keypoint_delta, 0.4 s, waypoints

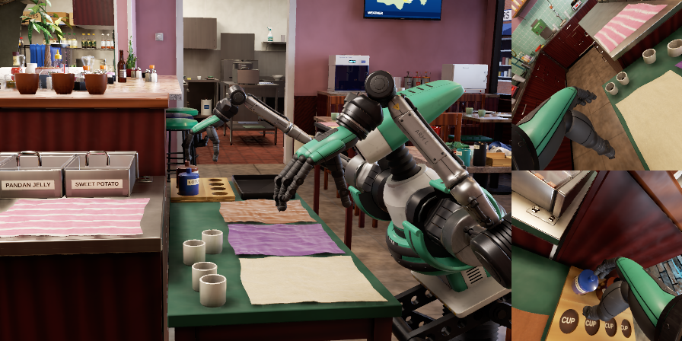R -163 295 1815, -1 100 -1, -99 -1 10, 66, tips 15 6 125, 24 87 125, 7 88 125, -10 40 66, -22 39 60. L 105 238 997, 0 100 0, 99 0 13, 96, tips 15 12 123, 21 -106 124, 4 -106 125, -13 -107 122, -28 -104 102. Base. Camera 432, 0 18 98, 100 -2 0

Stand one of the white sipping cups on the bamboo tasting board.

R524514341509498506500501488t500500500i500500500m500500500r500500499l501500500 L501499500499501500499501500 B500500500
